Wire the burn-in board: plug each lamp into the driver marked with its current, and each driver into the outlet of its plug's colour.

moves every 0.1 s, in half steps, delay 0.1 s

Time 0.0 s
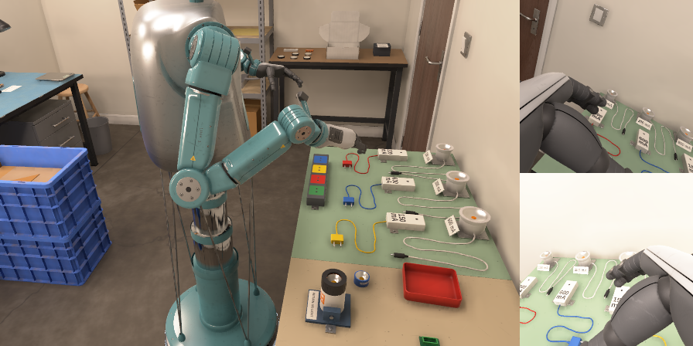C530 R553621498511564576598508479096t515488623i521606624m504606625e461624454 L525619620543543421412501453096t515512623i521394624m504394625e421622617

hold
B500500498
B499500493
B497500486
B496500478
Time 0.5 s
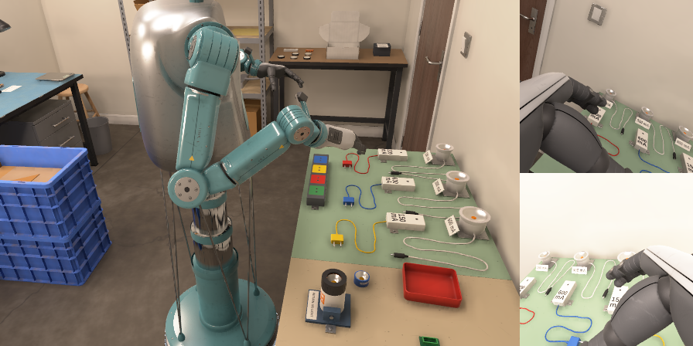C530 R552621496513564576597508477096t515488623i521606624m504606625e458624453 L527619619541543420411501454096t515512623i521394624m504394625e422622617

B495500471
B494500464
B493500458
B493500452
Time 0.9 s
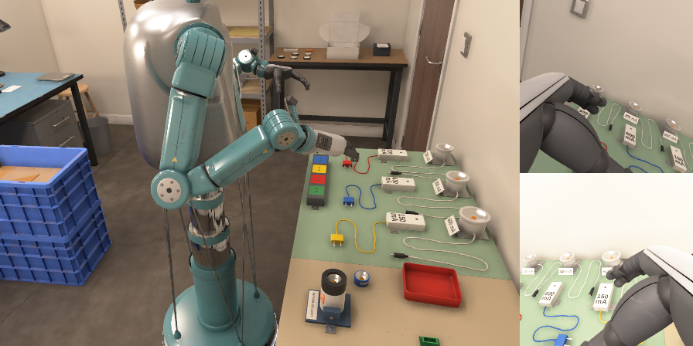C530 R545621485521564574594508467096t515488623i521606624m504606625e447623453 L532619610533543416407501464096t515512623i521394624m504394625e429622620

B492499446
B490499441
B489500436
B489500432
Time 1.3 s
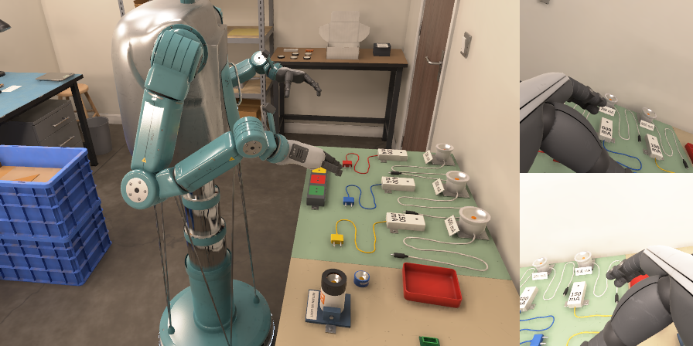C530 R530621469533563570587508451096t515488623i521606624m504606625e429623455 L540619594517543412402501481096t515512623i521394624m504394625e440622622

B488500427
B487500424
B487501421
B487501419
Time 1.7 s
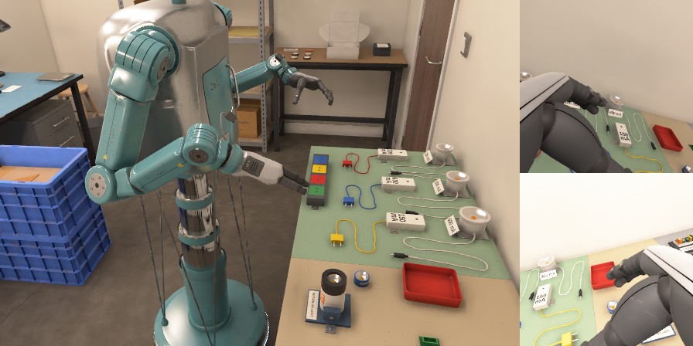C530 R507621453548563560573508433096t515488623i521606624m504606625e405623462 L546619572497543410400501504096t515512623i521394624m504394625e455622622

B487500418
B486500417
B486500416
B486500416
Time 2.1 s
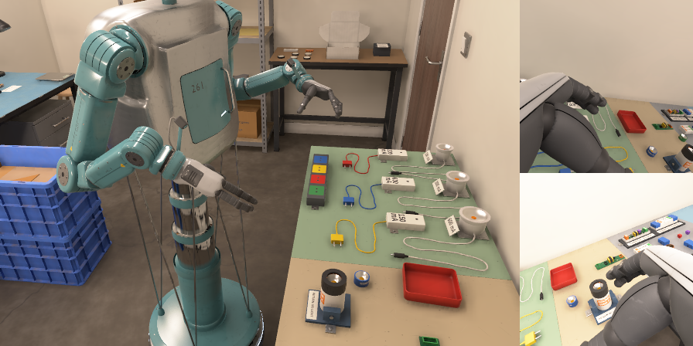C530 R479621441562563546554508416096t515488623i521606624m504606625e382623476 L546619547474543414404501529096t515512623i521394624m504394625e470622619

B487500418
B487500420
B487500422
B487500424
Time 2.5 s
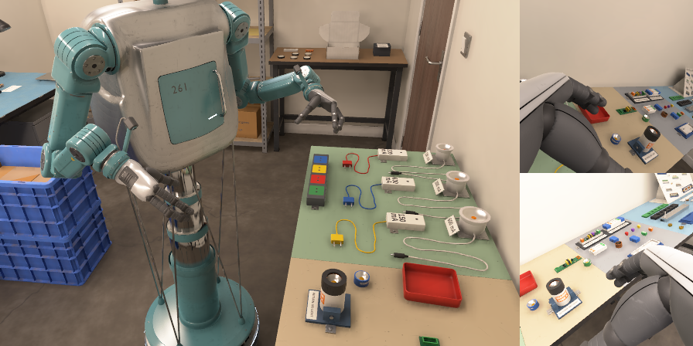C530 R449621437571563530532508406096t515488623i521606624m504606625e364623494 L540619524454543423414501552096t515512623i521394624m504394625e484622611

B488500427
B489500431
B490500436
B490500441
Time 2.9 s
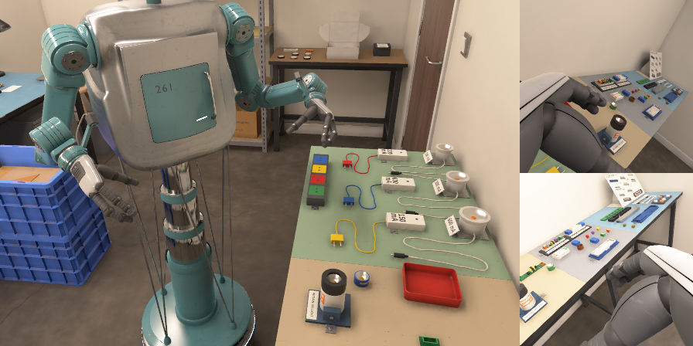C530 R424621440576563514511508401096t515488623i521606624m504606625e352623514 L531619505439543434427501569096t515512623i521394624m504394625e495622602

B491500446
B492500452
B493500458
B494500465
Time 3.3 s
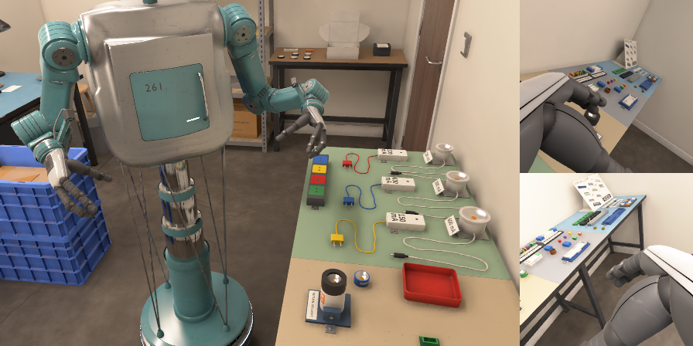C530 R406621445577563502496508400096t515488623i521606624m504606625e347623529 L522619493429543444438501579096t515512623i521394624m504394625e501622595

B496500472
B497500479
B498500485
B498500492
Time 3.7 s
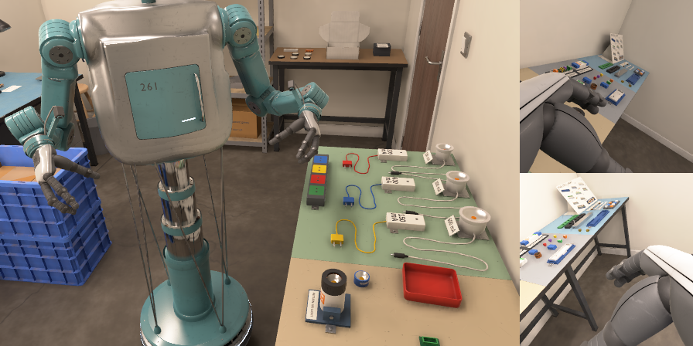C530 R398621448577563497489508401096t515488623i521606624m504606625e345623536 L517619488426543449444501583096t515512623i521394624m504394625e503622591

hold
hold
hold
hold
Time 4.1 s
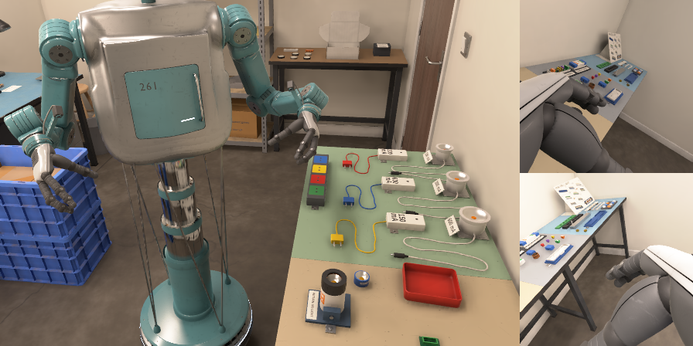C530 R398621449577564497489508401096t515488623i521606624m504606625e345624536 L517619488426543449444501583096t515512623i521394624m504394625e503622591

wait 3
Li501500500
Li502500500m501500500
Lm502500500
hold
hold
Li501500500
hold
hold
L502500500
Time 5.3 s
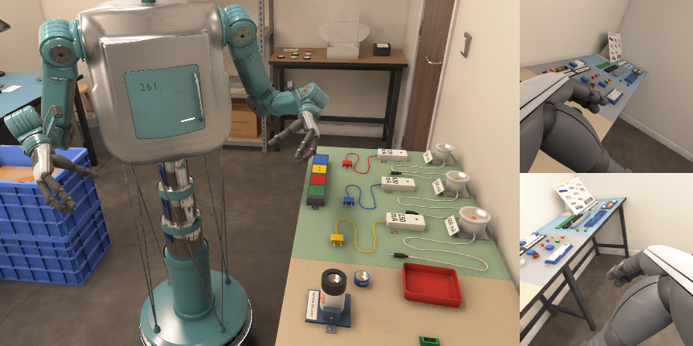C530 R398621449577564497489508401096t515488623i521606624m504606625e345624536 L517619488426543449444501583096t515512623i524395624m506394625e503622591

L508502497500498498500
L519504492503494494500
L532504487503490490500e502508480
L544506485505486488500e501510472
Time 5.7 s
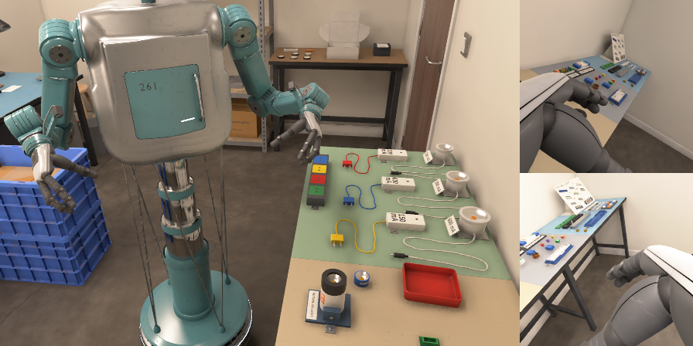C530 R398621449577564497489508401096t515488623i521606624m504606625e345624536 L521620487429547447441502581096t515512623i524395624m506394625e504623590

L558506480505482486500e506512464
L573506478508478485500e510512459
L587504477508474481500e511512451
L599500478510468481500e512510445
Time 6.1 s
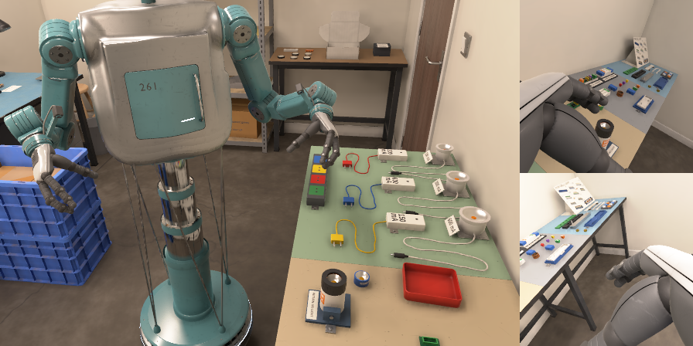C530 R398621449577564497489508401096t515488623i521606624m504606625e345624536 L536621482443556440430505571096t515512623i524395624m506394625e506625581

L609496479510462481500e512510439
L620492485512458481500e515508431
L628488491512454483500e516504425
L635482500512450485500e517498419
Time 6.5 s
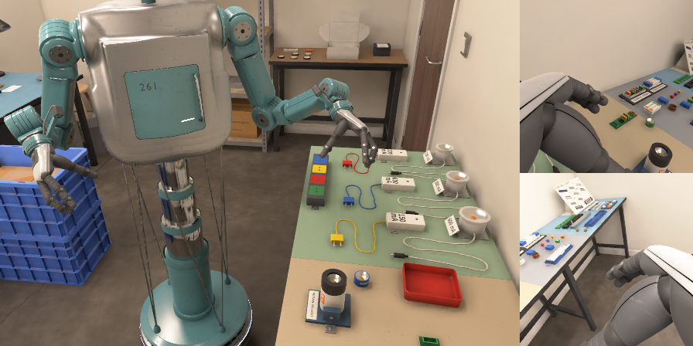C530 R398621449577564497489508401096t515488623i521606624m504606625e345624536 L561620478469567432414510549096t515512623i524395624m506394625e509626567

L634478510513446489500e517494415
L632476522513442493500e519488412
L627474532512438497500e520482410
L618472541512436501500e518474405
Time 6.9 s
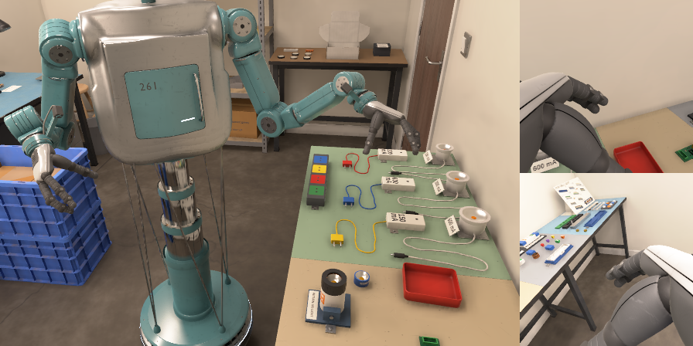C530 R398621449577564497489508401096t515488623i521606624m504606625e345623536 L589616482500574432402512513096t515512623i524395624m506394625e513624549

L606472547512436505500e518466405
L591474554511438509500e518460407
L576476556509438511500e518454409
L560478557508438515500e515446413
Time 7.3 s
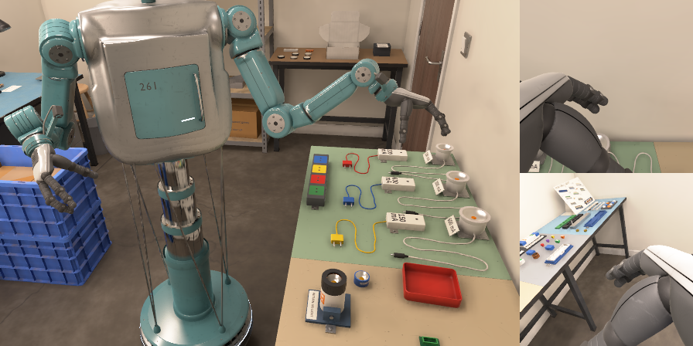C530 R398621449577564497489508401096t515488623i521606624m504606625e345624536 L610611493523579443405506470096t515512623i524395624m506394625e517616530

L542480555510442519500e515438417
L529478553510444519500e514434423
L515478550510446521500e512432429
L503476545510450521500e511428437
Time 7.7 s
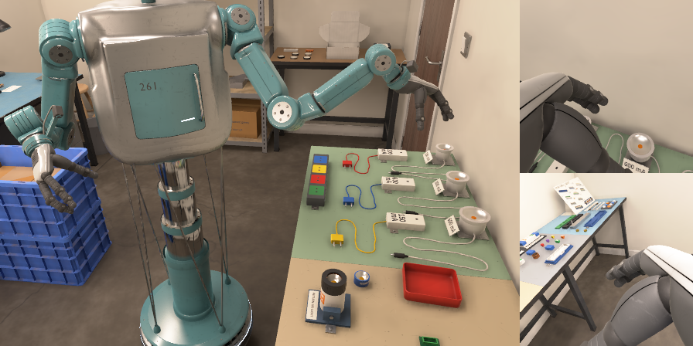C530 R398621449577564497489508401096t515488623i521606624m504606625e345624536 L617607505531586459424496436096t515512623i524395624m506394625e520603515

L496472542510454519500e508428445
L490470537510458517500e505428450
L485468531510462517500e505430456
L479466524510466515500e504432464
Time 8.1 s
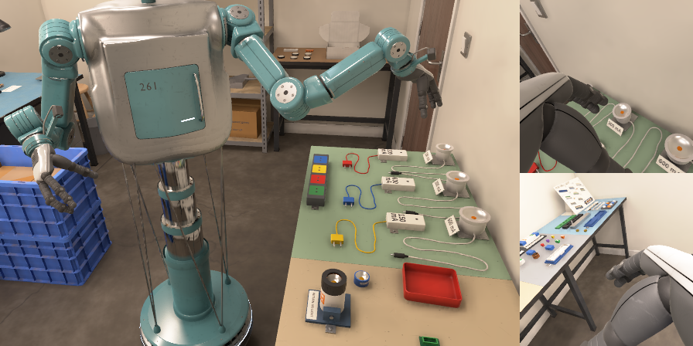C530 R398621449577564497489508401096t515488623i521606624m504606625e345624536 L615601513529592474447493416096t515512623i524395624m506394625e522588504

L478464522510470515500e503436470
L478464520511476513500e503438474
L480464516511480511500e500444480
L481464512511482509500e500450484
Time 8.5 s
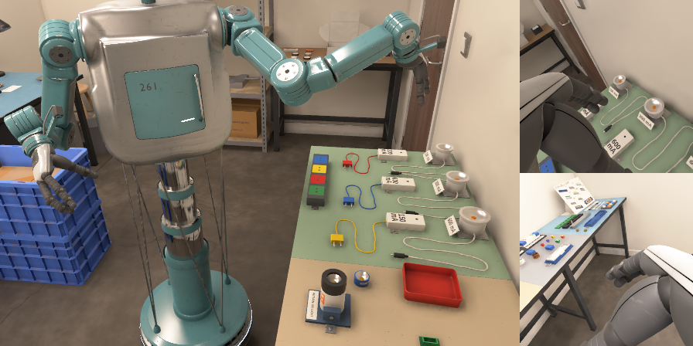C530 R398621449577564497489508401096t515488623i521606624m504606625e345624536 L610594517524596485464495407096t515512623i524395624m506394625e522575499

L483466510509484507500e499456488
L485472508507488507500e499464490
L489476507506490505500e501470494
L491484505504492502500e500480496
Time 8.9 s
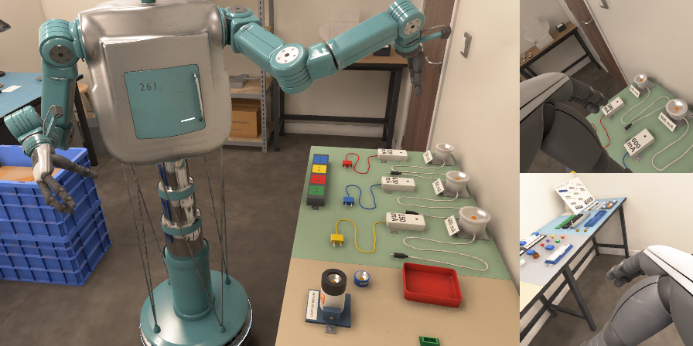C530 R398621449577564497489508401096t515488623i521606624m504606625e345624536 L607587519521598493473499404096t515512623i524395624m506394625e522567496

L496488504504496502500e500486498
hold
hold
hold
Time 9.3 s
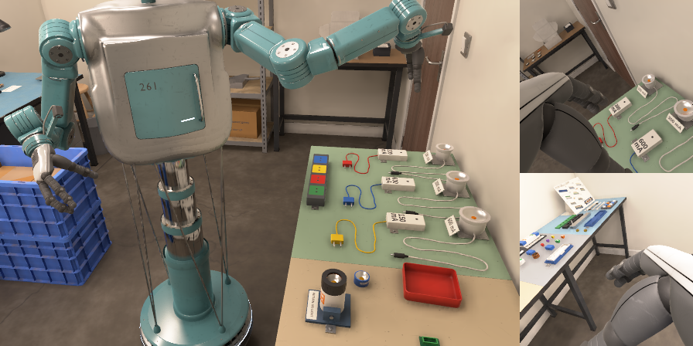C530 R398621449577564497489508401096t515488623i521606624m504606625e345624536 L606586520520598495475500403096t515512623i524395624m506394625e522565496

R500502500 L500502502
R500508500e494506499 L500508502e504518502
R500518500e490514499 L500518500e506534503
R500528500e490524499 L500528498e508544503
R500536500e490530499 L500534498e506550501
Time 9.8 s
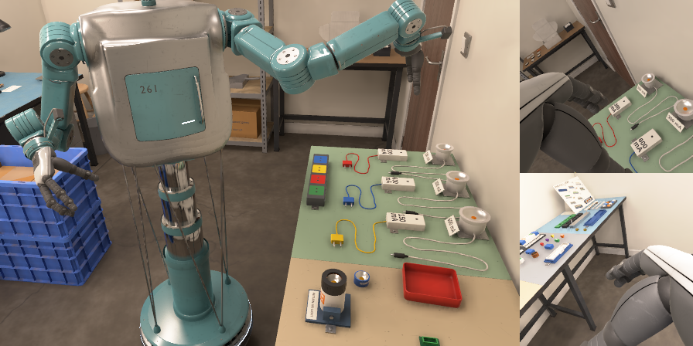C530 R398624448577564497489508401096t515488623i521606624m504606625e343626536 L606589520520598495475500403096t515512623i524395624m506394625e523571497

R500544500e486534499 L500544498e506558501
R500550498e478532500 L500550500e506562501
R500560496502500500500e480532502 L500556500e504566500
R500558498e488534499 L500550500e504560498
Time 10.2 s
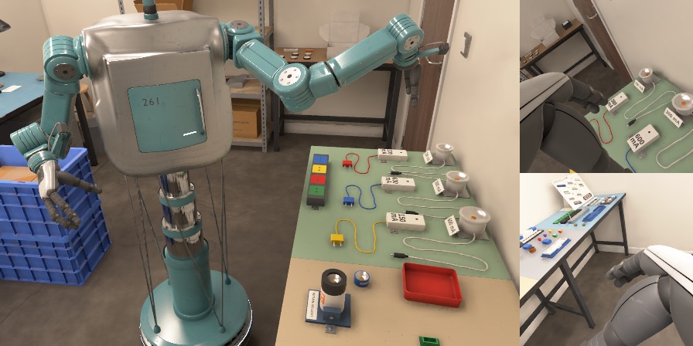C530 R398635448577564497489508401096t515488623i521606624m504606625e340633536 L606600520520598495475500403096t515512623i524395624m506394625e524584497

R500556498502500500500e498540500 L500548500e504556496
R500550498502500500500e500542496 L500546500e506554497
R500552496504500500500e500542496 L500544500e506554497
R502548498e501542494 L502540500e507550495
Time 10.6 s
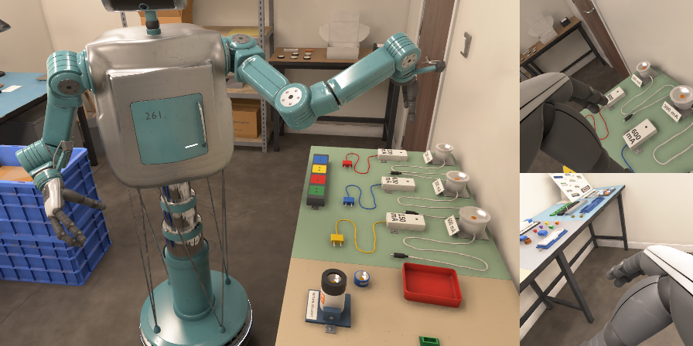C530 R398646448577564498489511401096t515488623i521606624m504606625e339641536 L606609520520598495475500403096t515512623i524395624m506394625e525596496

R502556498504500502500e502542496 L500546500e505554494
R500554498e502542496 L500546500e505554494
R500550496504500502500e500542496 L500544500e505552494
R500548498e500540496 L500540498e505548492
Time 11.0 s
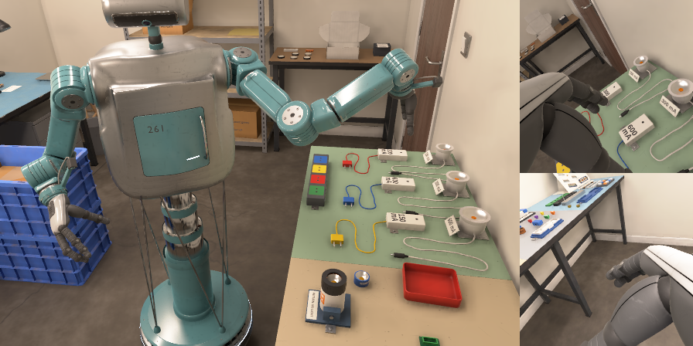C530 R398657447576565500489513401096t515488623i521606624m504606625e340650535 L607619520520598495475500403096t515512623i524395624m506394625e526607495

R500552498504500500500e500540496 L500542498e505552492
R500558498504500500500e502540498 L500546500e505554492
R500556496504500500500e500540496 L500546500e505554492
R502556496504500502500e500540496 L500544500e505554492
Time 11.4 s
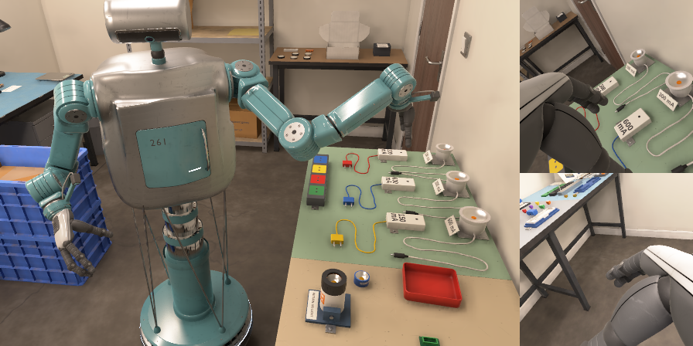C530 R398669447576565502489515402096t515488623i521606624m504606625e340658535 L607628520520598495475500403096t515512623i524395624m506394625e527617493

R500552498504500502500e501540494 L500542500e507552493
R500554498504500502500e502540496 L500544500e507552493
R500552498504500500500e500540496 L500542500e507550491
R502556496504500500500e501540494 L500544500e507552491
